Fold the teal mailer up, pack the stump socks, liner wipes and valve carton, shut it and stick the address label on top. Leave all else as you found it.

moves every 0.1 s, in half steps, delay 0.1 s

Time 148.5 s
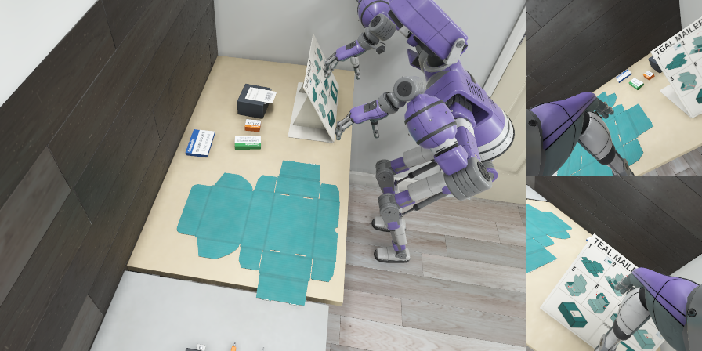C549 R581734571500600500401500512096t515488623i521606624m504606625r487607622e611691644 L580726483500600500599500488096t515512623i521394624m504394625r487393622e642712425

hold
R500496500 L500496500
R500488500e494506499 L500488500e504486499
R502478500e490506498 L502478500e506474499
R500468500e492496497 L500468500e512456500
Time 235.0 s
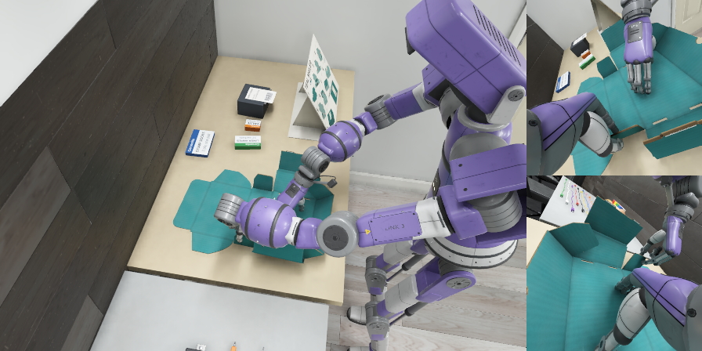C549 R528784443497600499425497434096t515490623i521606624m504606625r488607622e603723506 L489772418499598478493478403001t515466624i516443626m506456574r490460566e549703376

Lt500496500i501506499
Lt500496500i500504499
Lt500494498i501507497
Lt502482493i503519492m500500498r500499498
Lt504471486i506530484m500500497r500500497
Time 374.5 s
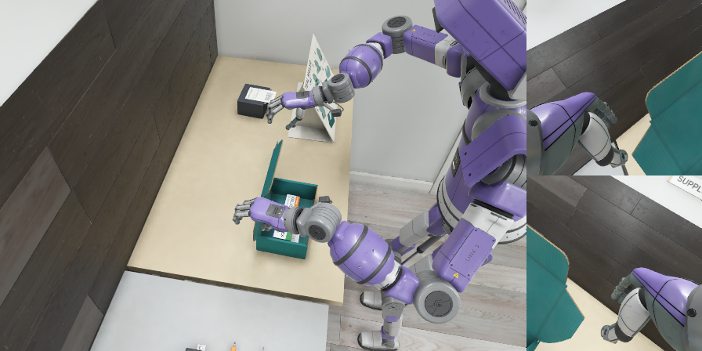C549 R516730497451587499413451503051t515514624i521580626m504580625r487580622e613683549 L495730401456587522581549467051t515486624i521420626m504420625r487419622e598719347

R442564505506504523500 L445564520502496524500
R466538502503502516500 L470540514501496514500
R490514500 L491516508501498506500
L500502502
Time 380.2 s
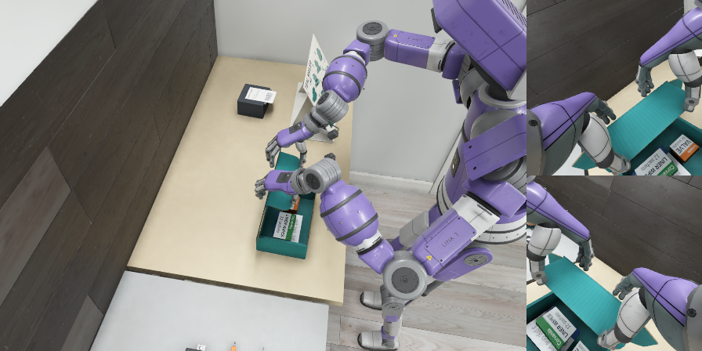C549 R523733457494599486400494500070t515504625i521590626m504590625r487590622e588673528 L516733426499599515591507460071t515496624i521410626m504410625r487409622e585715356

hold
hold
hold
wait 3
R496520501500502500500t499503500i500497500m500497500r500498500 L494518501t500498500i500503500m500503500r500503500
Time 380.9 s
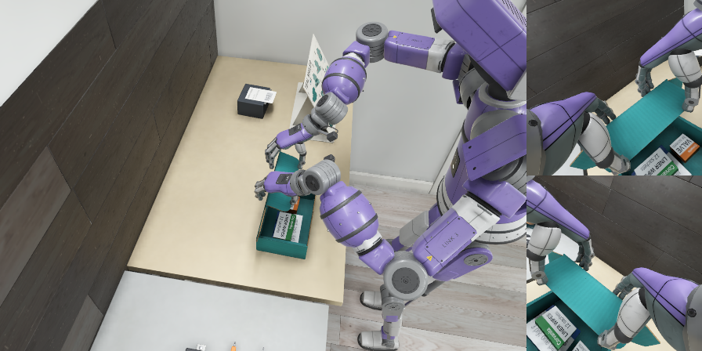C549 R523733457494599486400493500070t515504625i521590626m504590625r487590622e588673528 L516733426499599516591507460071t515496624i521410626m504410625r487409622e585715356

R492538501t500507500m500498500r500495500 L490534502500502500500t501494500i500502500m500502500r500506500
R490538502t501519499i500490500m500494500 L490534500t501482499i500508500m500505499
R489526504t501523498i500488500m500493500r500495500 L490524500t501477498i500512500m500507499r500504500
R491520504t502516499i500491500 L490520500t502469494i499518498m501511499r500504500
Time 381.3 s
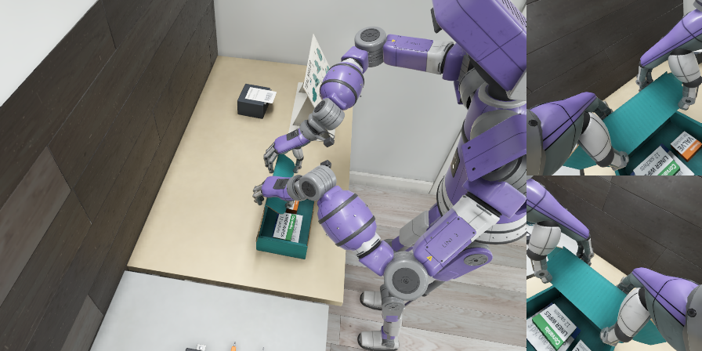C549 R521739457494599486400494501051t515518624i521583626m504584625r487585622e588677527 L514739426500599516591507459049t516480624i521417626m504416625r487415622e586717357

R492518501t500511498i500488498m500492499r500496500 L490516500t502476494i499517498m501510499r500505500
R492516501t500508498i500486498m500491499r500492500 L492514499t501480494i500518496m500512498r500505500
R494512503t500510498m500491499r500489500e499500496 L492514499t500492498i500510498m500506499r500505500
R494510503t499490502i500502501m500499501r500496500e500498498 L492512499t499501500i500499500m500498500r500499500
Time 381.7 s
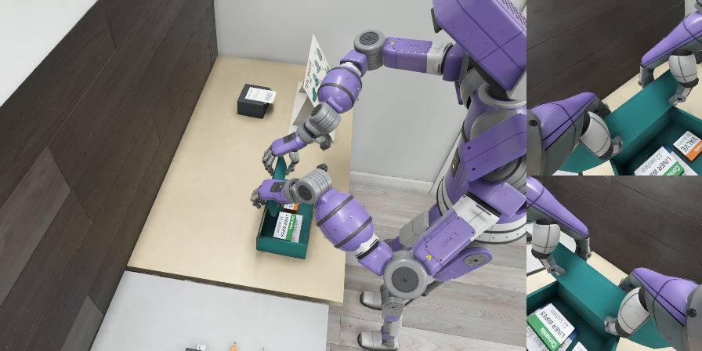C549 R519743458493599486400493501026t516531622i521571624m504573624r487576622e588679526 L512742427499599516591507459018t517463620i521431624m504429623r487421622e586717358

R492508503t499490502i500504501m500500501r500499500e500502498 L492510499t500503501m500496501r500501500
R494510503i500502501m500500501r500499500e500506498 L494512501i500497501m500499501r500501500
R492504501t500500501i501500500m500498500r500497500e500502498 L492508501t498511504i500498501m500500502r500503500
R492504503t501503500i500498500m500499500r500495500e500500498 L492506499t498510503i500498501m500503501r500506500
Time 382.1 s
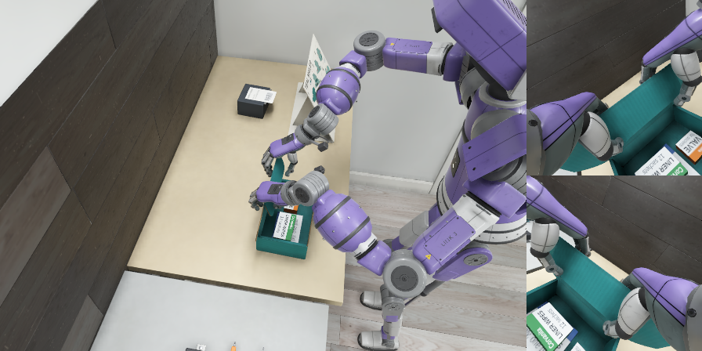C549 R518744458493599486400493500037t515522624i521575626m504573625r487573622e587679525 L511744427500599516591507459029t517469623i521425625m504426624r487423622e586717359

R494504503t501515497i500492498m500497499 L492504499m500504501
R496502501t502524493i499485497m500494498 Lt499496500i500503500m500501500r500506500
R498502500t502523493 Lt500492498i500505499
Rt501516495i499485497m500494499r500497500 Lt500492498i500506499m500500499
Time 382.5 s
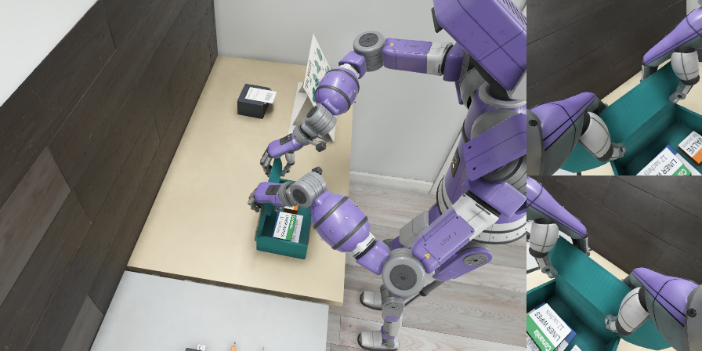C549 R517745459493599486400493501015t516538621i521569624m504567624r487569622e587679525 L510745427500599516591507459029t515472624i521427625m504428625r487430622e585717359

Rt500503500i500491499r500495500 Lt500504500i500503500m500502500
Rt499497502i500495499r500495500
Rt499495502i500498500m500500501r500496500
R500500500t499496502r500497500
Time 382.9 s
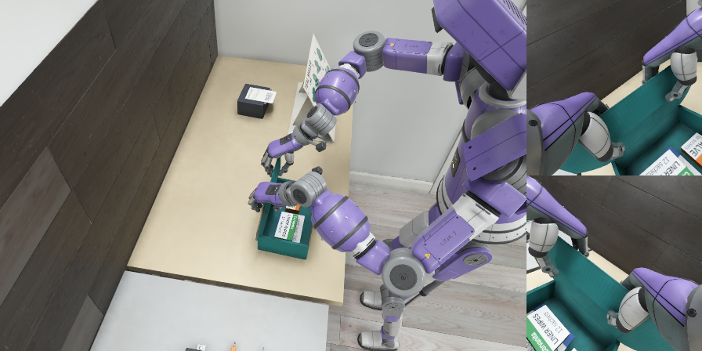C549 R517745459493599486400493501013t516537622i520565624m504564624r487564622e587679525 L510744427499599516591507459030t515475624i521430625m504430625r487430622e585717359

R500498500t499497501i500499500
Rt499498501r500498500
Rt499499500i501499500
Rt499499500i501500500
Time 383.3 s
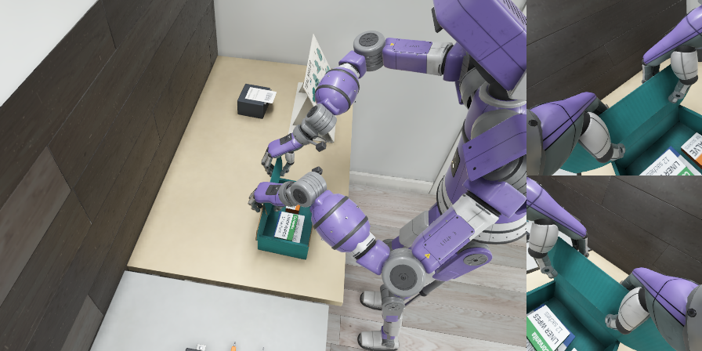C549 R517744459493599486400493501018t515532624i521566625m504565624r487561622e587679525 L510744427499599516591507459030t515475624i521430625m504430625r487430622e585717359

Rt499499500m500500501
hold
Lt500503500i500498500m500498500r500497500
R500496500t500501500i500499500 L500496500t500508500i500493500m500493500r500492500
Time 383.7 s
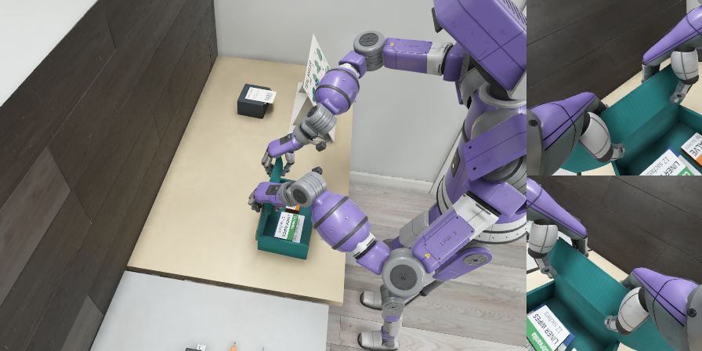C549 R517744459493599486400493501021t515530624i521567625m504565625r487561622e587679525 L510744426499599516591507459031t515476624i521430625m504430625r487430622e585717359

R500488502i499500500m500500499 L500486500t500510500i500491500m500491500r500490500
R503468504t500499500i500501500m500501499r500501500 L502468498
R507448505i500501500m500502500r500502500 L503450493
R510430510501502508500t500499500i500501500m500503500r500503500e508462523 L504430487501500506500
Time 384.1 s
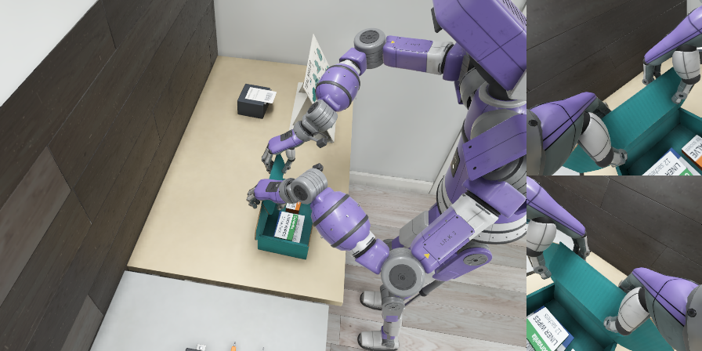C549 R518738459493599486400493501026t515527624i521570626m504566625r487562622e588676527 L510738426499599516591507459050t515486624i521421625m504421625r487420622e584715358

R510420519505504517500t500498500i500503500m500504500r500504500 L501418484503498516500
R512434541506504521500t500489499i500509499m500509500r500510500 L493432463504498522500
R516454566506504523500t500487500i500511500m500511501r500516500 L483454438504498524500
R519480580506504521500i500506500m500508500r500511500e556498559 L475482421504498524500
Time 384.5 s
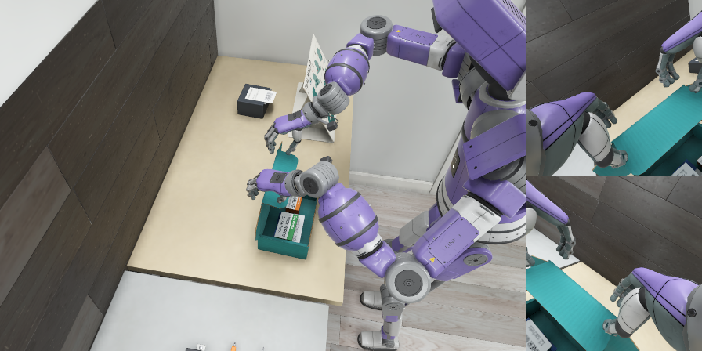C549 R520723468478597491403478503043t515519624i521578625m504576625r487573622e594670536 L508723417485597518589521461050t515486624i521421625m504421625r487420622e586712350

R518492586506506523500r500507500e561504558 L472494414505498526500
R512504589506506523500e565514553 L468506416506498523500
R508514586506504523500m500501500e563520543 L464514425506498523500
R488532567509504525500 L454532451505498526500
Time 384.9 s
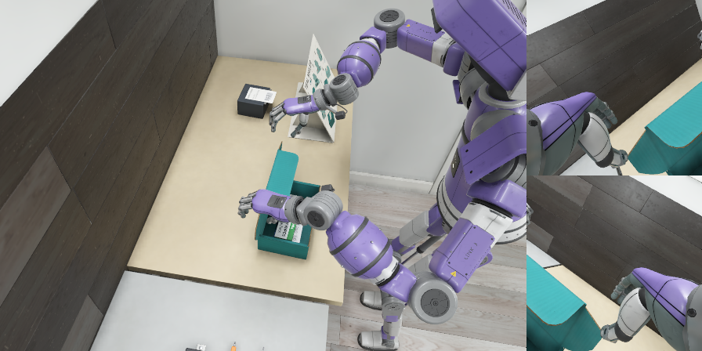C549 R522723488460592496408461505051t515514624i521580625m504579625r487580622e608673548 L500724400467592522584539463050t515486624i521421625m504421625r487420622e595711339

R464552539509506525500 L447552487505498526500
R448568518507506525500 L443568512505498526500
R445568508507506525500 L445564520505498526500
R462550503505504517500 L463548519503498518500
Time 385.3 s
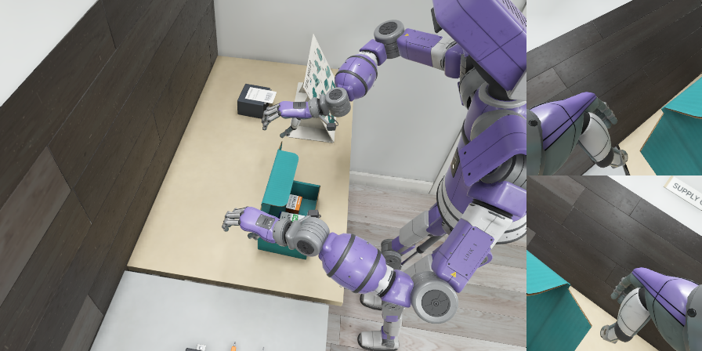C549 R512736494444583503417444506051t515514624i521580625m504580625r487580622e607685544 L488736400450583525576556466050t515486624i521421625m504421625r487420622e596717346

R486518501 L486518511499498508500
hold
hold
R501502492500498500500e493496497 L507502507
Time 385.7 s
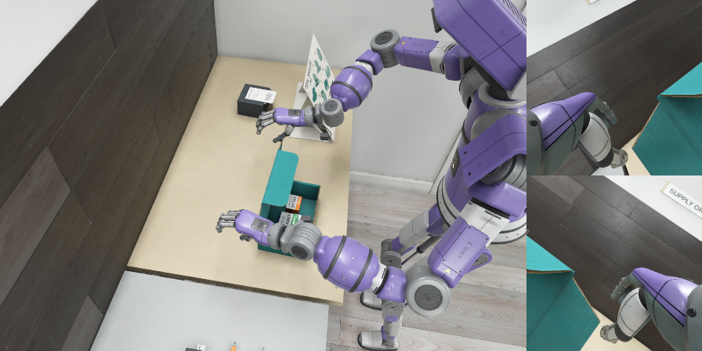C549 R510738494442581504419441506051t515514624i521580625m504580625r487580622e607688543 L486738401447581524574558466050t515486624i521421625m504421625r487420622e596719349

R501502484 L515502514502498500500
R504498479 L519500517
R508500478 L519500517
R511500482 L520500511
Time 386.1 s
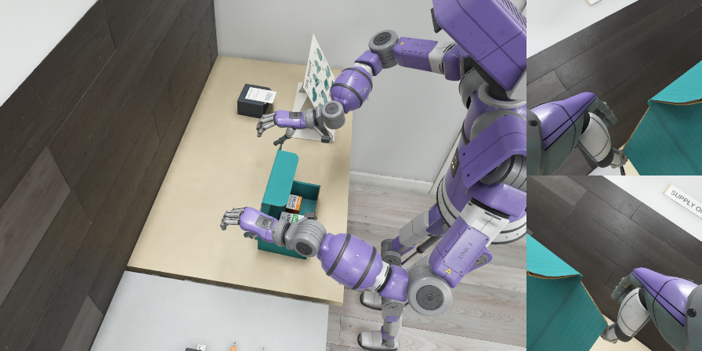C549 R511738490442581504419441505051t515514624i521580625m504580625r487580622e605688542 L489738404446581524574559467050t515486624i521421625m504421625r487420622e598722350

R514502485 L521502506
R521502482 L525502504t501500501
R527502479 L531502504t503500501
R531502472t506500500 L539502511t505500501
